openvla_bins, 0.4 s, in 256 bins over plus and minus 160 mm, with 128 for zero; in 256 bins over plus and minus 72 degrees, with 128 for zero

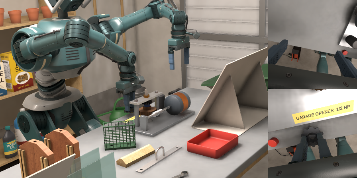R -16 76 1868, 6 96 28, -62 26 -74, 23. L 205 -112 2010, 6 96 27, -62 25 -74, 110. Base. Camera 625, -6 -96 -27

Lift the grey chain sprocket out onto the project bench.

129 142 132 128 128 128 84 128 128 128 128 128 128 255 128 128 128
